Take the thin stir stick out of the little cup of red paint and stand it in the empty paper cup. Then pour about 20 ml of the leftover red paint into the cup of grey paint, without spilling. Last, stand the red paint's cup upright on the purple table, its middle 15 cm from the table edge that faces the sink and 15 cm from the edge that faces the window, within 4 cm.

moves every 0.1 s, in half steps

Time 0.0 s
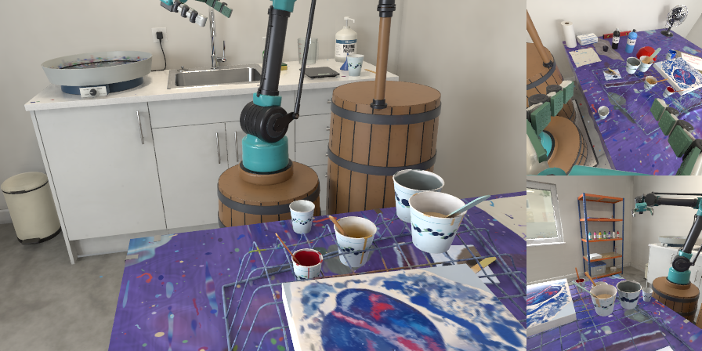C525 R473522524581548468460507409116

R502498500
R502500496498500502500
R503502490498498504494
R508510474491496507500
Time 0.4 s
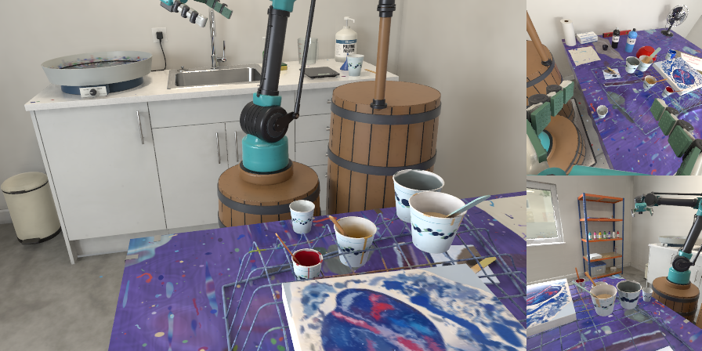C525 R473522523581549468460505408116

R514520451485492515486
R517532429478488522500
R520540411474486526489
R523544401470484530500
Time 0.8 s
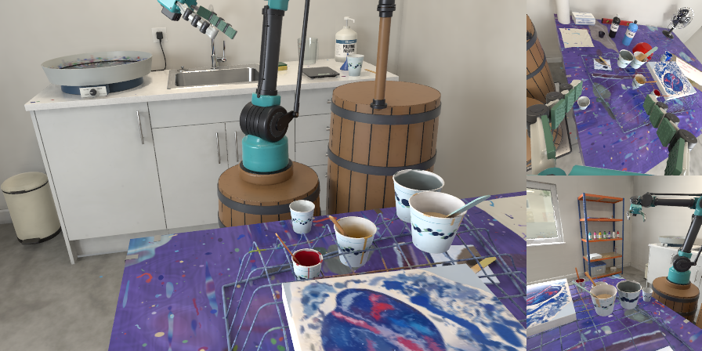C525 R477530506576556467471484406094

R523544397470482532489
R524544395470482532500
R522546395469480534489
R521544397469478534500
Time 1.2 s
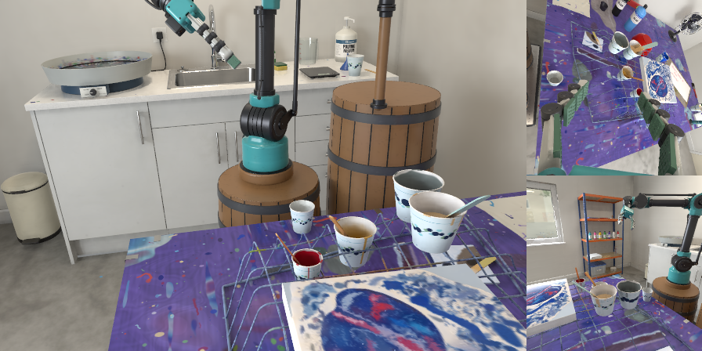C525 R482540484566566465493459409078

R523544397471478534489
R523544397471476536500
R523544397471474536490
R523544397473472536500
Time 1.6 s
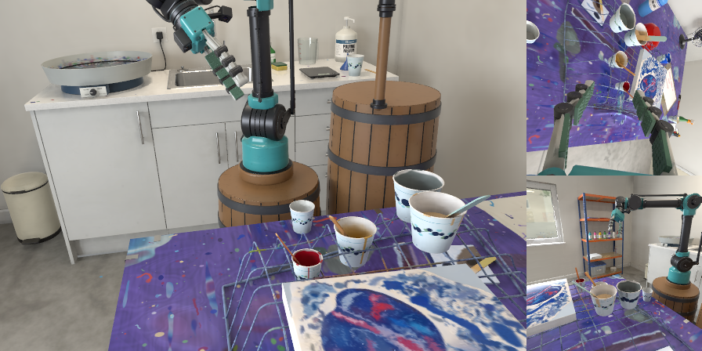C525 R486549464557573463518445419065

R523544397475472536489
R523546397477470536500
R521546397477468536489
R521544397477468536500
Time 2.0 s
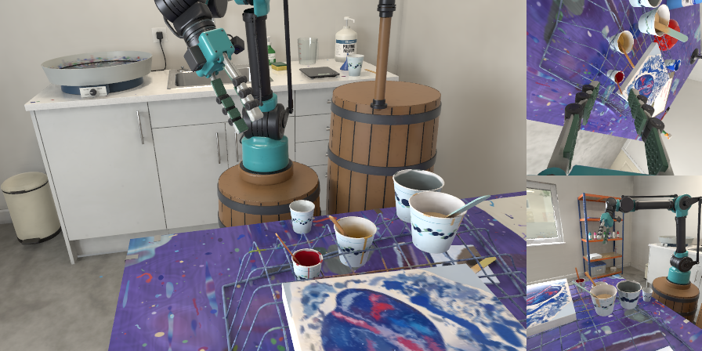C525 R491559442545581462550442436049

R523542399479468537491
R523544401481466535500
R523546403484466533495
R522550413488472529500
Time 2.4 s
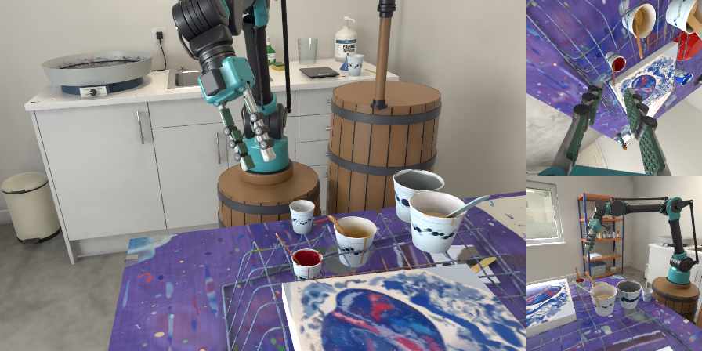C525 R496570418533586461579452462036

R523552429490480521500
R520552449493488514500
R518546467
R513534481
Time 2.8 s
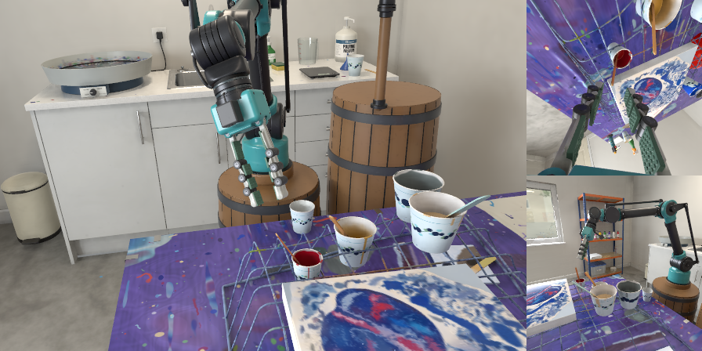C525 R500581408529587460585458469036

R507518490
R502506498
R502500502
hold
hold
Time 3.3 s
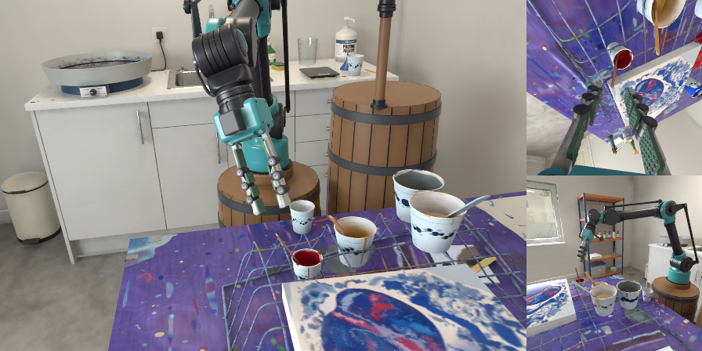C525 R501583407529587460585458469036

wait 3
R502494504
hold
hold
R500496502
hold
hold
R502502500
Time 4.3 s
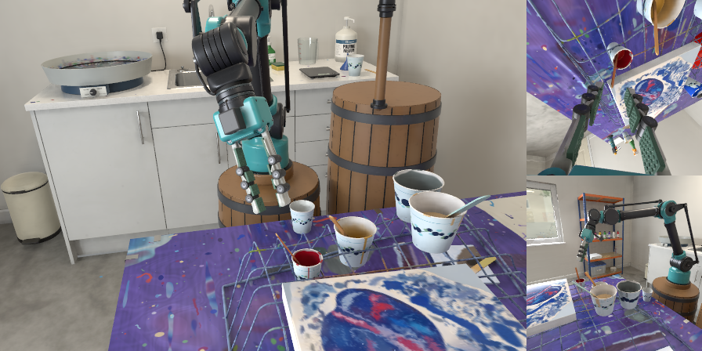C525 R501583407529587460585458469036

R504508496500500502496
R509522489
R513534481500500500492
R514542479
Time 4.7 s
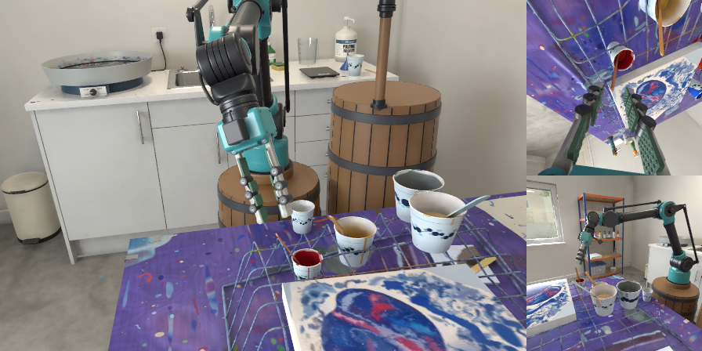C525 R502588404528587460586458469029

R514542479500500500496
R511534483
R509526489
R506516494
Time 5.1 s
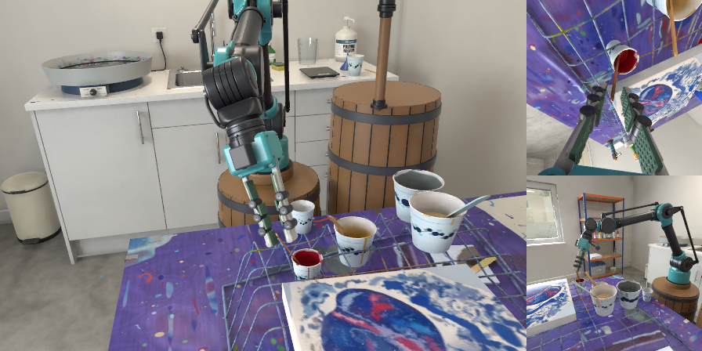C525 R505596400528587460586458469025

R504506498
hold
hold
R500496502500500500475
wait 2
R502498502
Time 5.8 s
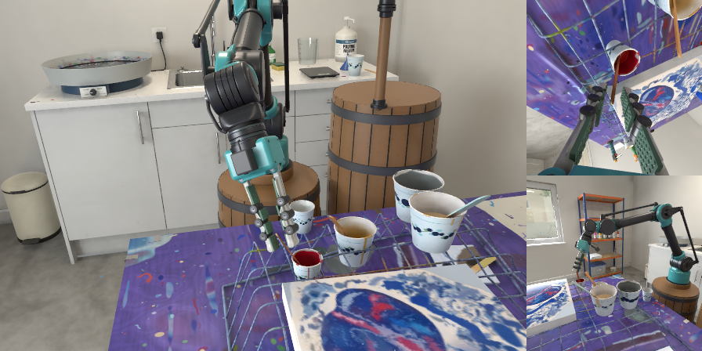C525 R505597400528587461586458469025

hold
hold
hold
hold
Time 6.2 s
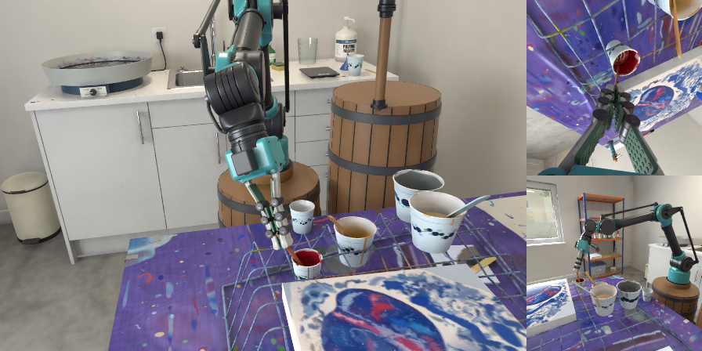C525 R505598400528587461586458469001

hold
hold
hold
hold
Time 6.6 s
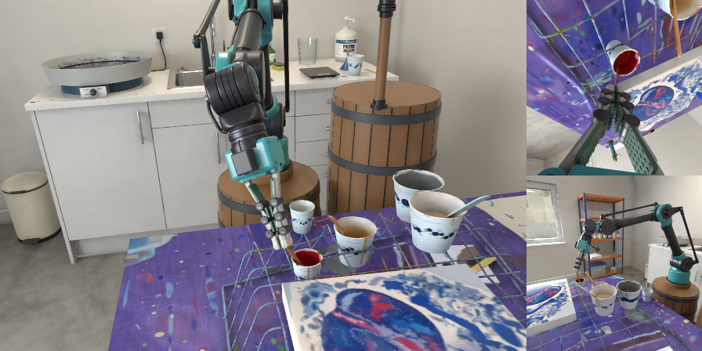C525 R505598400528587461586458469001

R500492502
R498486500
R494474500
R490460499
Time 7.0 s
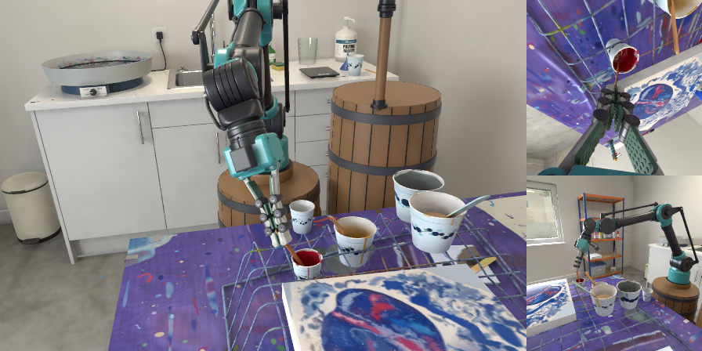C525 R505595399528588461586459469001

R486442499
R484430499
R484428503
R487434511
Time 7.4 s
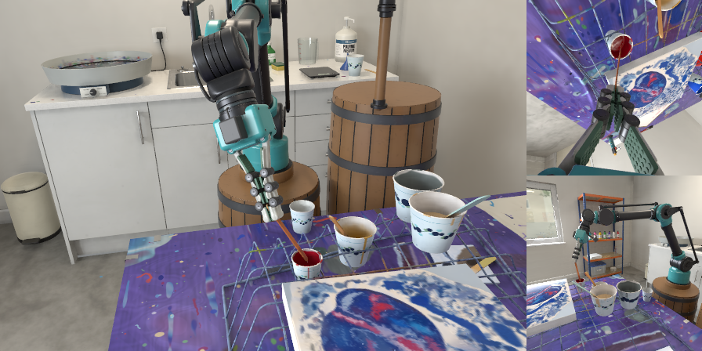C525 R501582399528588461586459469001

R492446531498502500500
R498462554500504502500
R502480580502506502500
R507494599502508504500
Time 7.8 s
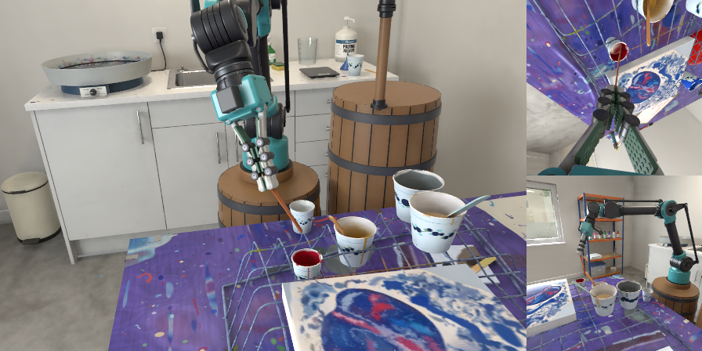C525 R500574409526588460585459467001

R510500609502508504500
R512502611504508504500
R510502611504508502500
R510502611504508502500
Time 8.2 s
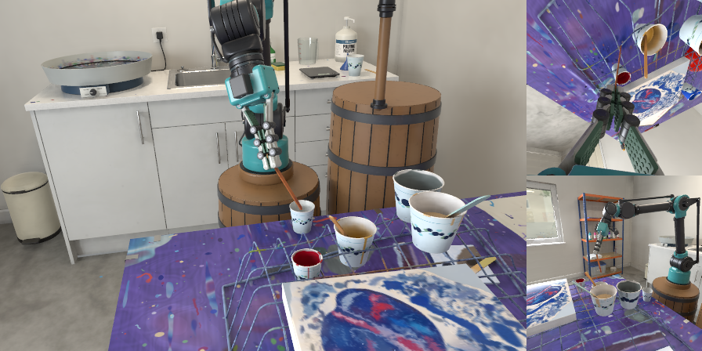C525 R502575429522589459584462462001

R508504613504508504500
R510504613504508504500
R510502611504508502500
R510502611504508502500
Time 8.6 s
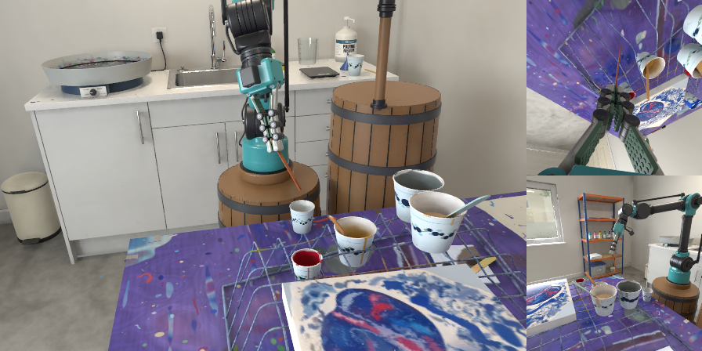C525 R504576456517590459582464455001

R510504611504508502500
R510504611504510502500
R510508609504508504500
R511516603504508504500
